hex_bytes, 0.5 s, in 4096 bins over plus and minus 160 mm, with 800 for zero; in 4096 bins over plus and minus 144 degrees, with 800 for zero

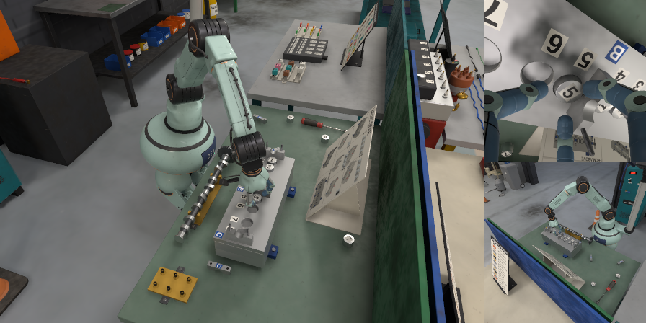R 26 794 734, 8 97 22, 32 -23 92, 42, tips 0 -29 146, 25 15 146, -25 14 146. Base. Camera 945, -1 66 75, 100 2 0

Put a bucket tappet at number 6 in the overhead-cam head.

60588F4878088037FAAD68007E88008108078007F08127FF800800800
